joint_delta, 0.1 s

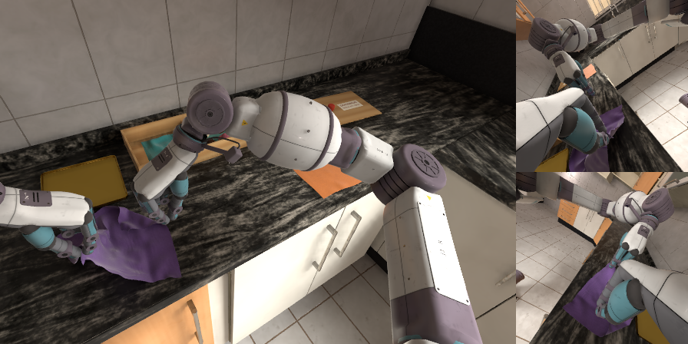R joints 127 46 -72 109 -65 74 153, 637 -49 152, -1 1 -100, -4 100 1, 0, tips 21 51 153, 25 67 155, 9 54 86. L joints 127 54 -71 113 115 -75 -26, 628 120 152, 1 0 -100, -6 100 0, 0, tips 22 -49 153, 24 -69 155, 9 -56 79. Torso joints 302. Base. Camera 226 -8 662, 61 -38 -70, -47 -88 7

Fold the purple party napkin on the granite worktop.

R498500499504498497502500t500500499i500500499m500500500 L497504500503499501498501t502482494i503517494m500500500 B500500500
